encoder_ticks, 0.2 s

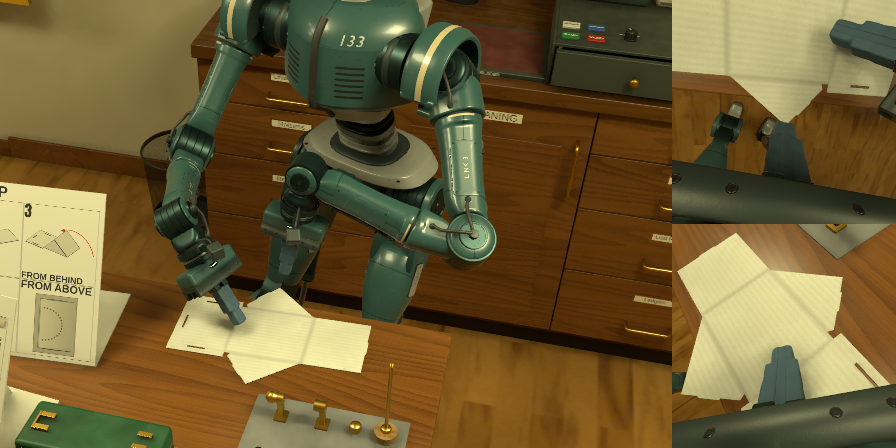R joints 37 4 -41 76 -122 75 -50, 486 79 31, 1 65 -76, 100 -2 0, 0. L joints 45 35 -62 124 -126 98 91, 363 95 76, 12 -12 -98, 29 -94 16, 0. Torso joints 425. Base. Camera 1415 916 1202, -66 -44 -61, -58 82 3
2471,2097,1577,2918,655,2906,1479,0,2562,2451,1344,3455,615,3168,3082,0,425,0,0,2048

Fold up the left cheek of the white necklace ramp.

2463,2094,1570,2887,658,2882,1450,0,2573,2387,1286,3408,627,3203,3084,0,426,0,0,2048
